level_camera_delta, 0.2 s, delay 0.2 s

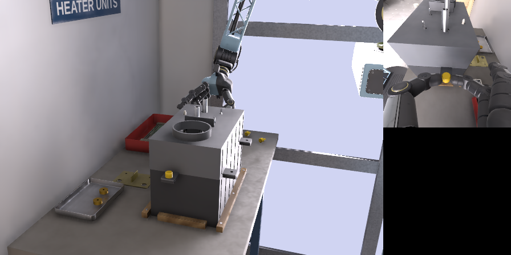R 71 456 1355, -24 58 -78, -96 -1 29, 14, tips 0 -22 158, 30 102 173, 0 16 161, -30 101 173. Base. Camera 651, 1 35 94, 100 -2 0

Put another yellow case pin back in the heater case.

R494519479490500503486t500504499i500500499m500495498r500500501 B500500500
